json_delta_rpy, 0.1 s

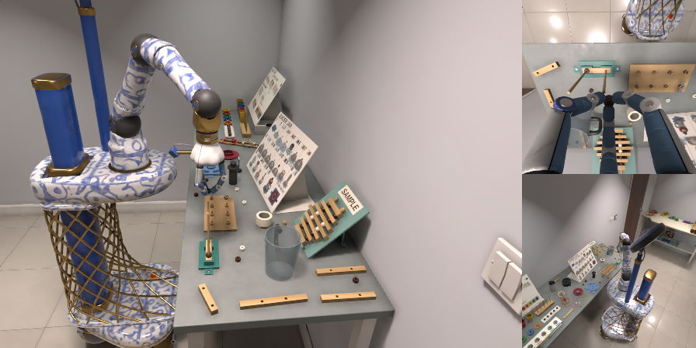R 367 -396 211, -1 1 -100, 50 87 0, 12, tips 0 -15 145, 12 7 145, -12 7 145. Base. Camera 384 -1266 701, 14 88 -45, 99 -13 5

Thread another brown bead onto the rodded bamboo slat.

{"arm": {"position": {"x": 0.5, "y": -0.9, "z": 0.2}, "rotation": {"roll": -0.1, "pitch": -0.1, "yaw": 0.1}, "grip": 0.00}}
